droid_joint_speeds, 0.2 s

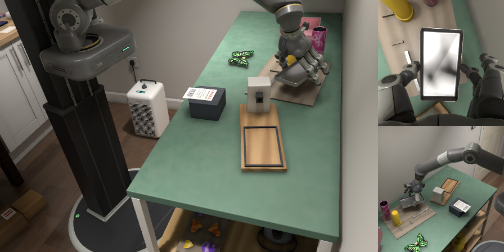R joints -40 64 -7 64 -139 -46 -139, 648 507 94, 9 33 -94, 98 -20 2, 94, tips 0 -61 176, 30 97 175, 0 56 178, -30 99 175. Torso joints 888. Base. Camera 1007 -662 750, -50 62 -60, 82 56 -10

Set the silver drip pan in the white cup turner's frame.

[-0.13, -0.39, -0.24, 0.50, 0.06, 0.25, 0.46, 0.48, 0.000, 0.000, 0.000, 0.000, 0.000, 0.000, 0.000, -0.011, -0.003, 0.000, -0.007, 0.000, 0.000, 0.000, 0.000, 0.00]
